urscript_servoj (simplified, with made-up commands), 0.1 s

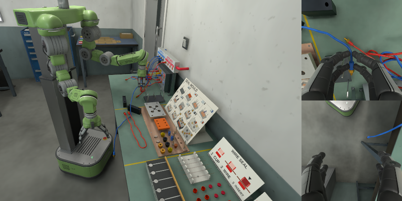R joints 34 -20 70 60 55 -141 -14, 406 -420 52, 0 0 -100, 82 57 0, 126, tips 18 -74 147, 18 74 147, -18 74 147, -18 -74 147. L joints -2 -18 89 39 56 -142 -11, 498 183 108, -1 0 -100, -36 93 0, 2, tips 19 7 147, 18 -11 148, -18 -11 146, -18 11 146. Torso joints 688. Base. Camera 849 -1052 756, -18 83 -52, 97 24 6
right: servoj([0.6011, -0.3560, 1.2272, 1.0412, 0.9562, -2.4631, -0.2521])
right: rq_move(0)
right: set_thumb([0.018, -0.074, 0.147])
right: set_index([0.018, 0.074, 0.147])
right: set_middle([-0.018, 0.074, 0.147])
right: set_ring([-0.018, -0.074, 0.147])
left: servoj([-0.0333, -0.3110, 1.5455, 0.6766, 0.9691, -2.4792, -0.1988])
left: rq_move(251)
left: set_thumb([0.019, 0.007, 0.147])
left: set_index([0.018, -0.011, 0.148])
left: set_middle([-0.018, -0.011, 0.146])
left: set_ring([-0.018, 0.011, 0.146])
set_torso([0.688])
set_base([0.000, 0.000, 0.0000])

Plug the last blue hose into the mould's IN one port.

left: rq_move(254)
left: set_thumb([0.019, -0.023, 0.128])
left: set_index([0.018, 0.031, 0.119])
left: set_middle([-0.018, 0.026, 0.121])
left: set_ring([-0.018, -0.027, 0.121])
set_base([0.000, 0.000, 0.0001])
